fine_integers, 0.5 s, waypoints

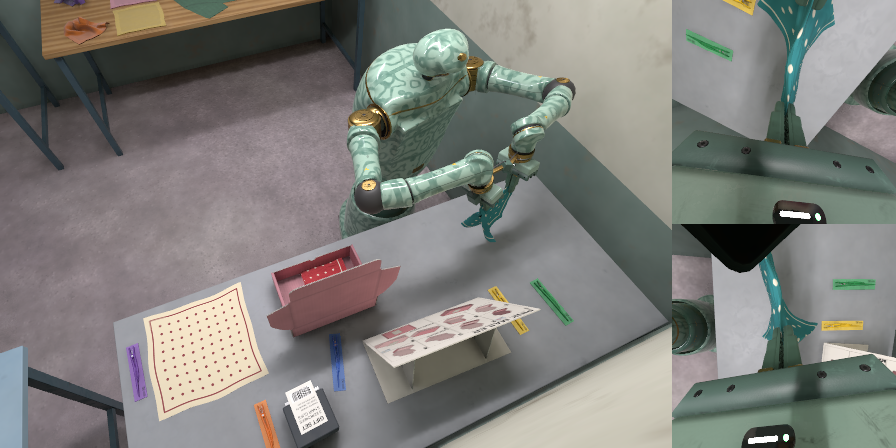R 498 -89 1063, 19 37 -91, 98 1 21, 2. L 497 29 1061, 20 -3 -98, -98 1 -20, 3. Base. Camera 792 -886 2039, -44 33 -84, 59 80 1
49789,-8875,106327,-20446,-21393,-6149,246,49660,2920,106127,-21093,21444,-2495,262,0,0,0

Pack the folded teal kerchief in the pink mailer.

49834,-9361,106297,-20571,-21375,-6108,0,49680,2952,106076,-21043,21385,-2378,69,-1331,-5545,-315
